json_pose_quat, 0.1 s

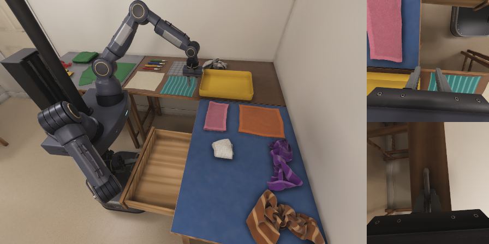R 250 -130 718, 94 33 -6, 6 1 100, 10. L 539 296 967, -1 0 -100, -100 9 1, 33. Base. Camera 632 -614 1589, -13 68 -72, 99 13 -5
{"right": {"position": [0.250, -0.130, 0.718], "rotation": [0.391, 0.425, 0.592, 0.562], "gripper": 0.010}, "left": {"position": [0.539, 0.296, 0.967], "rotation": [0.002, 0.676, -0.737, -0.002], "gripper": 0.033}, "base": [0.000, 0.000, 0.000]}

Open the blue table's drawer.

{"right": {"position": [0.245, -0.130, 0.718], "rotation": [0.391, 0.423, 0.597, 0.559], "gripper": 0.001}, "left": {"rotation": [0.001, 0.676, -0.737, -0.001]}, "base": [-0.013, 0.001, 0.000]}
